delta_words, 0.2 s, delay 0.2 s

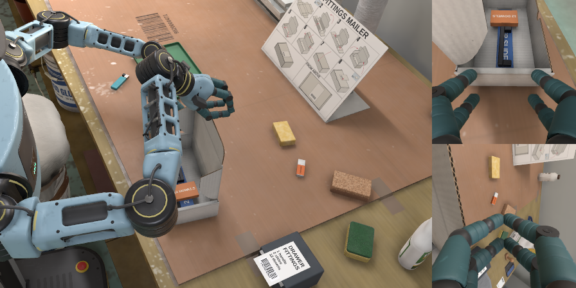R 87 778 814, 73 64 23, 61 -77 19, 0, tips 18 -7 130, 19 6 131, -19 6 131, -19 -6 131. L -62 993 929, 22 67 -71, -95 0 -30, 67, tips 19 42 131, 19 -42 131, -19 -42 131, -19 42 131. Base. Camera 1061, 6 75 66, 100 -8 0

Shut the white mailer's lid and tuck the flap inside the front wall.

R near 1t500503499i500497498m500495498r500503498 L near 2 open 1t500500500r500500500 B500500500
